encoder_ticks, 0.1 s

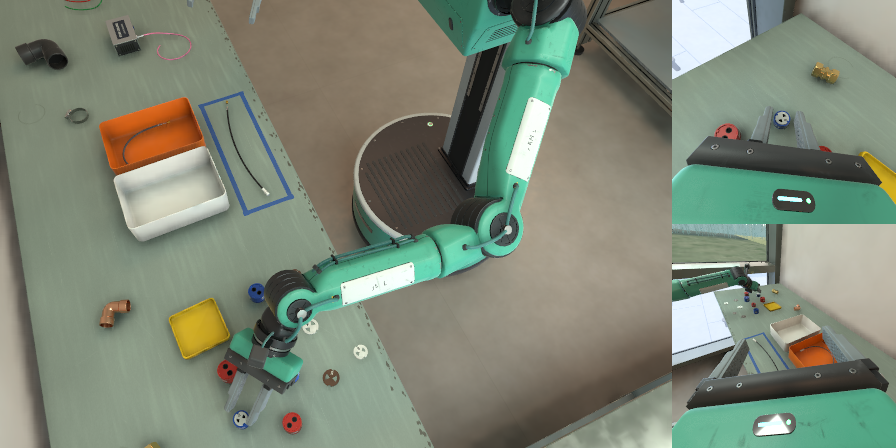R joints 41 33 -26 123 -115 58 -16, 591 -75 263, 53 81 -26, 84 -47 26, 110. L joints 49 42 -31 63 17 -59 -135, 816 609 46, 64 45 -62, 58 -81 1, 32. Torso joints 560. Camera 746 833 933, -20 -47 -86, -91 41 0
2511,2429,1749,3443,742,2704,1864,110,2608,2525,1699,2760,2241,1381,510,32,560

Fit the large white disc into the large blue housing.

2512,2429,1749,3444,742,2704,1865,110,2578,2541,1711,2871,2198,1267,594,34,560
